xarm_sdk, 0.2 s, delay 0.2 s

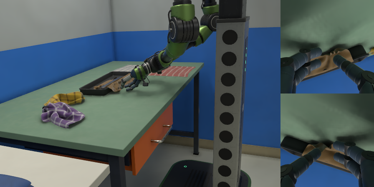R 440 -121 832, 74 4 -67, -36 87 -35, 21, tips 0 -19 146, 12 19 147, -12 18 147. L 408 113 831, 74 4 -67, 27 90 35, 20, tips 0 19 146, 12 -18 146, -12 -18 146. Base. Camera -269 1350 1204, 41 -87 -28, -91 -42 -5
right.set_servo_cartesian([440.1, -121.3, 831.5, -152.5, 41.1, -138.4])
right.set_gripper_position(140)
right.move_thumb(0.0, -19.5, 145.6)
right.move_index(11.5, 18.6, 146.6)
right.move_middle(-11.5, 18.0, 146.6)
left.set_servo_cartesian([408.3, 113.1, 830.9, 152.4, 40.8, 144.2])
left.set_gripper_position(132)
left.move_thumb(0.0, 19.0, 145.6)
left.move_index(11.5, -17.8, 146.4)
left.move_middle(-11.5, -17.6, 146.4)
base.move(0.0, 0.0, 0.0)

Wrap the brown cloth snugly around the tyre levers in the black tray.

right.set_servo_cartesian([422.7, -122.4, 839.6, -152.5, 41.2, -138.5])
right.set_gripper_position(151)
right.move_thumb(0.0, -19.7, 145.6)
right.move_index(11.5, 18.5, 146.6)
right.move_middle(-11.5, 18.8, 146.7)
left.set_servo_cartesian([390.9, 112.7, 839.1, 152.4, 40.7, 144.2])
left.set_gripper_position(154)
left.move_thumb(0.0, 20.8, 145.4)
left.move_index(11.5, -19.3, 146.7)
left.move_middle(-11.5, -19.9, 146.5)
